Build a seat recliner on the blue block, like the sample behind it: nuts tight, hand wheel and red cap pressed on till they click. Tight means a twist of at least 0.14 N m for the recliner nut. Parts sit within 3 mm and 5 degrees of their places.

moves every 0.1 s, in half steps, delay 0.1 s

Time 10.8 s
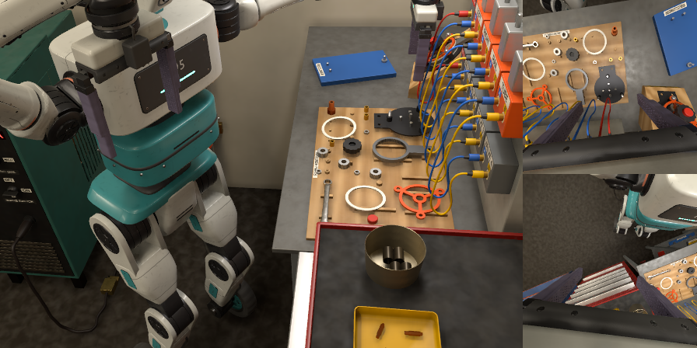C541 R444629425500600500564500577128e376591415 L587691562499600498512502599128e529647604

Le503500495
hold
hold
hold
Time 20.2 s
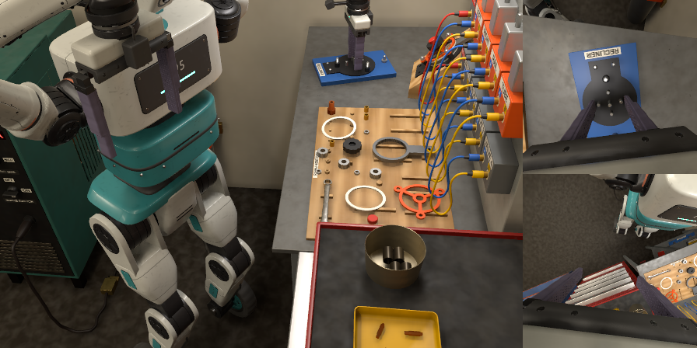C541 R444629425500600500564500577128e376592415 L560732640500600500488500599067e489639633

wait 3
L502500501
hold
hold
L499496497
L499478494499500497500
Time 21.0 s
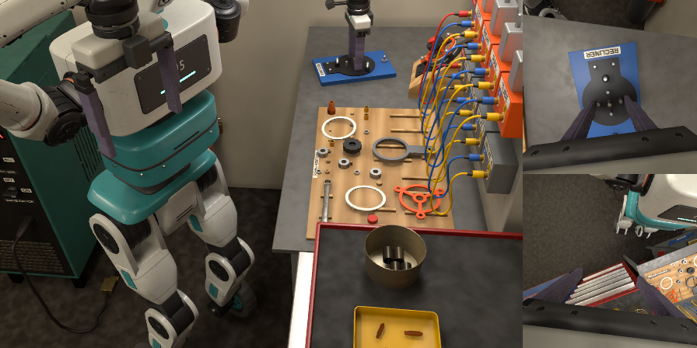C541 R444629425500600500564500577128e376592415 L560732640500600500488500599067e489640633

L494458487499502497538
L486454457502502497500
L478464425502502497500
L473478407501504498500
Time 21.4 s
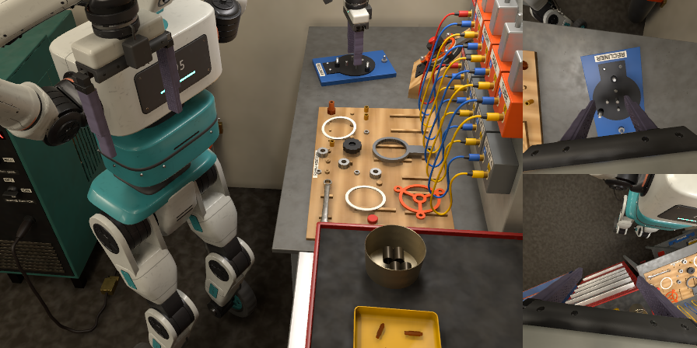C541 R444629425500600500564500577128e376592415 L558723633503600501489499599067e485637634

L471490399501502498500
L470498396499502497500e489496502
L470500396499504497500e500502500
L469500398e511500498
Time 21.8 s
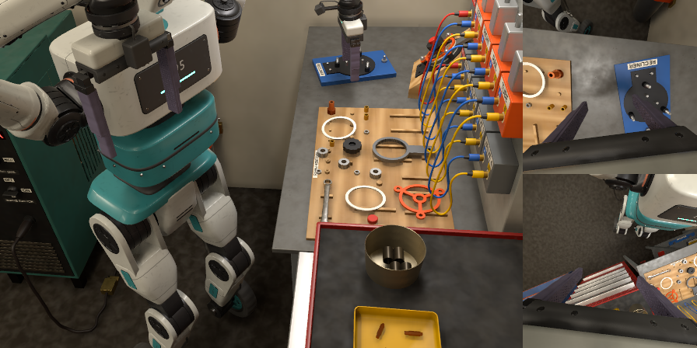C541 R444629425500600500564500577128e376592415 L552721611505600503491498600105e481634635

L469502398501502498500e522504496
L472500397499502497500
L470500396499502497500
L470502396501504498500
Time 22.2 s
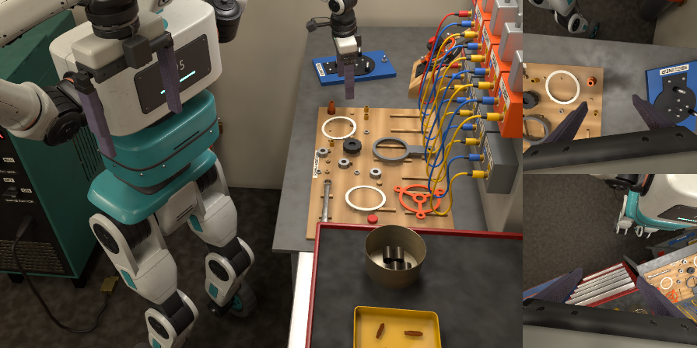C541 R444629425500600500564500577128e376592415 L546721588508600504492497600105e485634634

L471506399
L472512402499502497500
L475518411499502497500
L482526437501502498500
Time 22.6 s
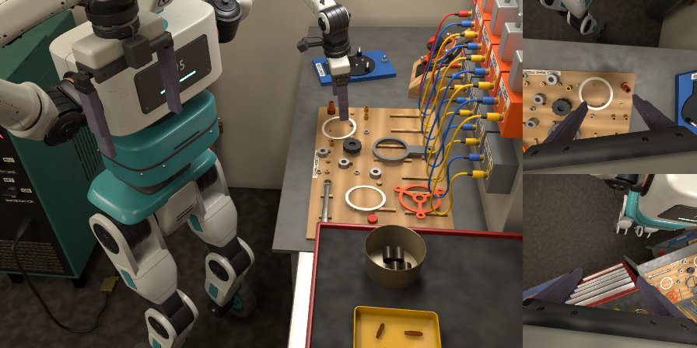C541 R444629425500600500564500577128e376592415 L540723566510599505495496600105e499638629

L490528465499502497500
L496518485
hold
hold
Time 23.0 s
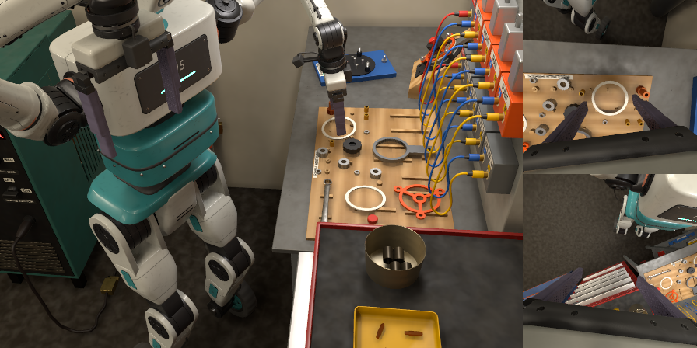C541 R444629425500600500564500577128e376592415 L538728559511599505495495600105e508642625

hold
hold
L502514501
L502528501
L502532501
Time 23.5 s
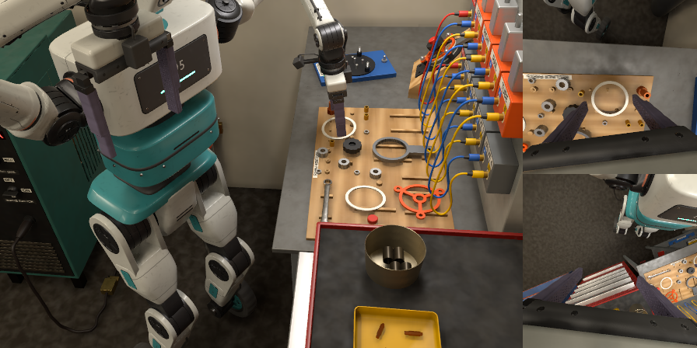C541 R444629425500600500564500577128e376592415 L538730559511599505495496600105e508642625

L503528502
L503516502
hold
hold
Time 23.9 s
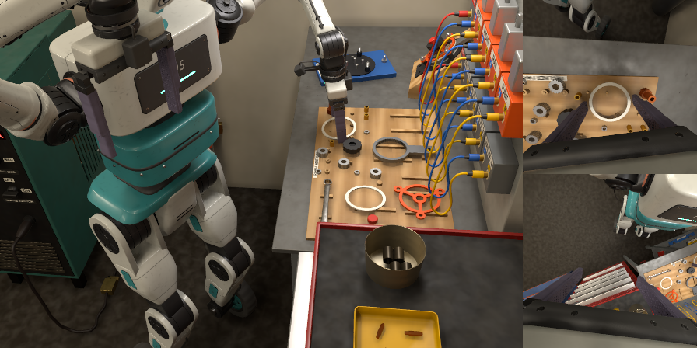C541 R444629425500600500564500577128e376592415 L539735559511599505496496600105e510643624

L500500500500502500478
hold
L500500500
hold
hold
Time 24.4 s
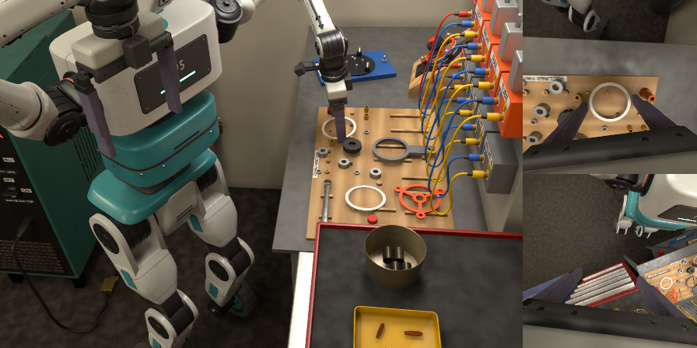C541 R444629425500600500564500577128e376592415 L539735559511599505496496600095e510643624

hold
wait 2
L500474500
L502448504
L507442526499498502500e462486525
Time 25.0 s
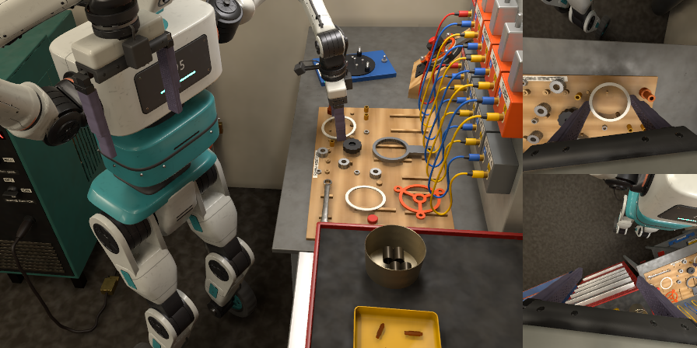C541 R445629425500600500564500577128e376592415 L539731559511599504496496600094e508642625

L513450552498500503500
L521470577498500503500
L526486594499500504500
L527496600499500504500
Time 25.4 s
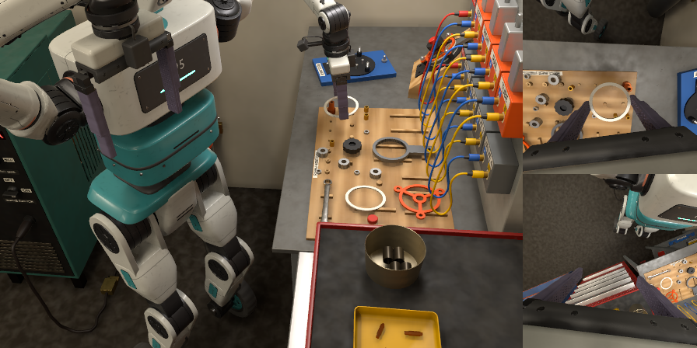C541 R444629425500600500564500577128e376591414 L541722570509600503496497600094e497638630

L527500600e443484517
L529500601499500502500e453492512
L529500601499500504500e465496510
L529500601
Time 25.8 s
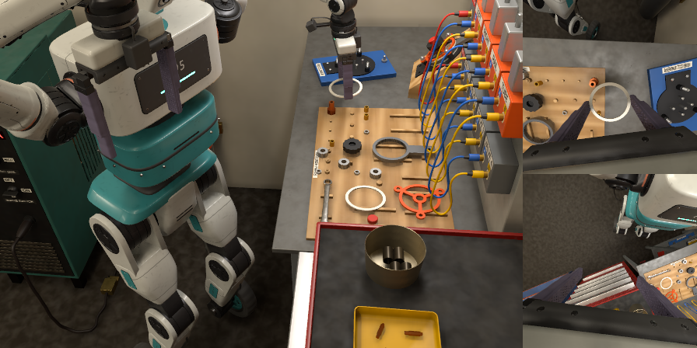C541 R444629425500600500564500577128e376592415 L547721592507600502496499600094e484634634

L527500600501500503500
L527500600498500503500
L527500600
L529502601501500503500
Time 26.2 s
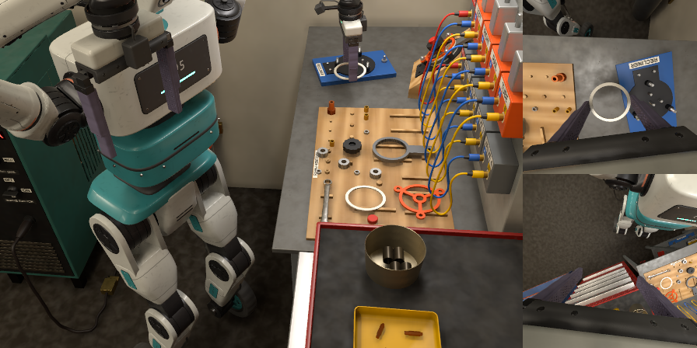C541 R444629425500600500564500577128e376592415 L553721615503600500496501600094e481634635

L528506598
L524512583501500503500
L517520564
L510528535502500501500
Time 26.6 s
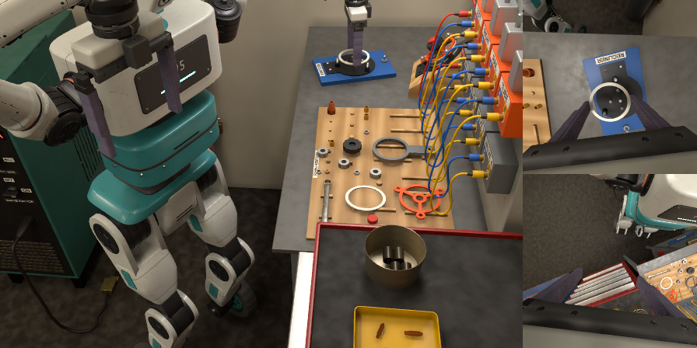C541 R444629425500600500564500577128e376592415 L558723636501600498496502600094e485636634

L503530509
L500518500
hold
hold
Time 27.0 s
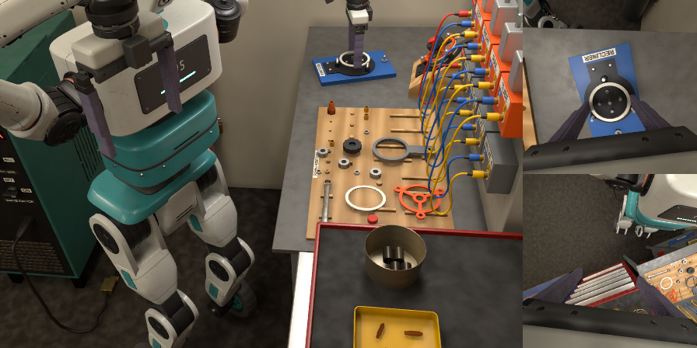C541 R444629425500600500564500577128e376592415 L559728640501600499496501600094e488638634

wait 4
L500502500
L503504499497500501500
L503504499
L500506500500500500500
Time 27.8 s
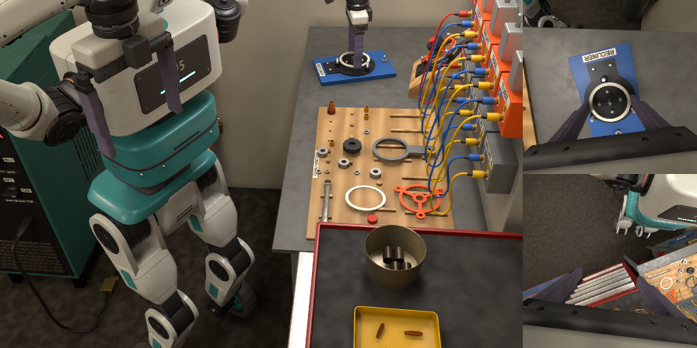C541 R444629425500600500564500577128e376592415 L560728640500600498496502600094e488638633

hold
hold
hold
L500502500
L500506500
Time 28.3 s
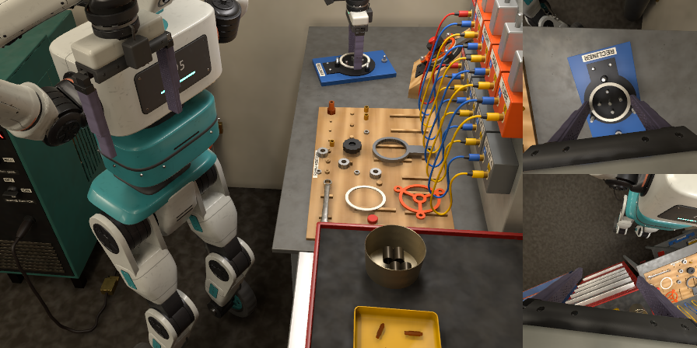C541 R444629425500600500564500577128e376592415 L560729640500600498496502600094e489638633

L500508500
L500510500
L500510500
L500510500
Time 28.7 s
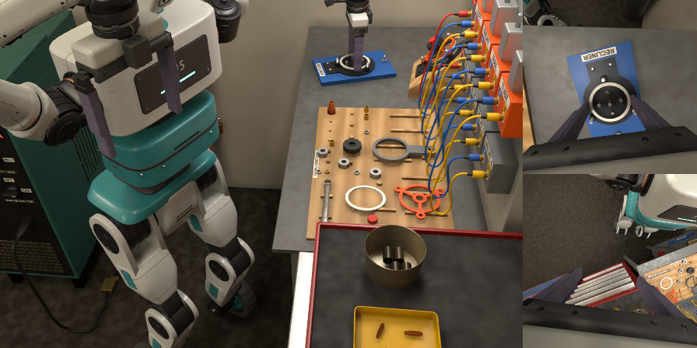C541 R444629425500600500564500577128e376592415 L560731640500600498496502600094e489638633

L500508500
L500508500
L500508500
hold
